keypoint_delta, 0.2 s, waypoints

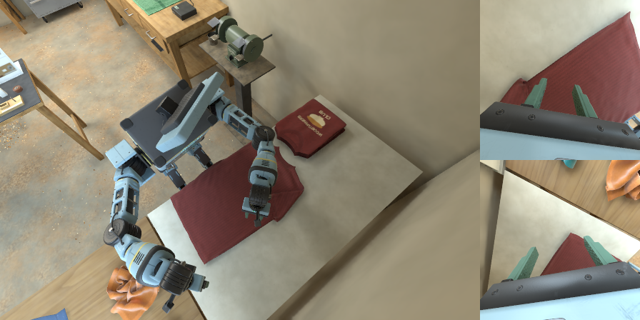R -238 951 26, 0 100 -1, -97 0 24, 90. L -15 1066 285, -13 98 -15, -96 -9 25, 50. Base. Camera 1215, -6 88 48, 100 7 0

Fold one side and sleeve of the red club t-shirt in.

R500500500500500500500500500 L500500500500500500500500500 B513504456
